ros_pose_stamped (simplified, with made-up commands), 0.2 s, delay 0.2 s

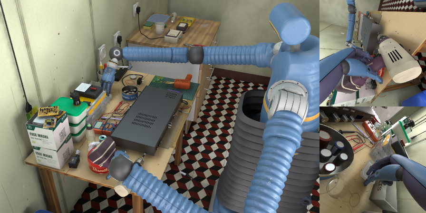R 984 -49 27, 14 7 -99, -2 100 7, 17, tips 15 26 144, 24 57 142, 6 58 142, -9 31 71. L 674 554 80, 53 -8 -85, -1 99 -10, 36, tips 11 -15 146, 23 -70 142, 6 -62 142, -9 -68 137. Camera 235 1358 1071, 24 -78 -59, -95 -31 3
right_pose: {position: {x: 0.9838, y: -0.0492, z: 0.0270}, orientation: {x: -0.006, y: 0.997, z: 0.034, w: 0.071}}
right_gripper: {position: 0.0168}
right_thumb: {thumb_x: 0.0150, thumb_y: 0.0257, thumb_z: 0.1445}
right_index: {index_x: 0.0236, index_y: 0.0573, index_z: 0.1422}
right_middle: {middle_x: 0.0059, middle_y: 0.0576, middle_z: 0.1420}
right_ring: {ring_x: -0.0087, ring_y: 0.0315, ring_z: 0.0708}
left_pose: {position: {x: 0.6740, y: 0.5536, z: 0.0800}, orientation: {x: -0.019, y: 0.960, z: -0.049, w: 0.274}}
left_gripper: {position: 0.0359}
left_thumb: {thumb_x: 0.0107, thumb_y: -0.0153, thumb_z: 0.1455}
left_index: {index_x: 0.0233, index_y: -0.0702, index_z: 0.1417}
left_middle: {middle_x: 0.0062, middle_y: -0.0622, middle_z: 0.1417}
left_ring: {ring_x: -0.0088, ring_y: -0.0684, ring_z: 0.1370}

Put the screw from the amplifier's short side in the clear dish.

right_pose: {position: {x: 0.9835, y: -0.0502, z: 0.0189}, orientation: {x: -0.007, y: 0.997, z: 0.027, w: 0.070}}
right_gripper: {position: 0.0014}
right_thumb: {thumb_x: 0.0150, thumb_y: 0.0319, thumb_z: 0.1435}
right_index: {index_x: 0.0236, index_y: 0.0500, index_z: 0.1422}
right_middle: {middle_x: 0.0059, middle_y: 0.0491, middle_z: 0.1420}
right_ring: {ring_x: -0.0087, ring_y: 0.0315, ring_z: 0.0709}
left_pose: {position: {x: 0.6726, y: 0.5528, z: 0.0838}, orientation: {x: -0.021, y: 0.961, z: -0.056, w: 0.270}}
left_gripper: {position: 0.0210}
left_thumb: {thumb_x: 0.0120, thumb_y: -0.0446, thumb_z: 0.1438}
left_index: {index_x: 0.0217, index_y: -0.0533, index_z: 0.1359}
left_middle: {middle_x: 0.0060, middle_y: -0.0531, middle_z: 0.1372}
left_ring: {ring_x: -0.0099, ring_y: -0.0615, ring_z: 0.1347}
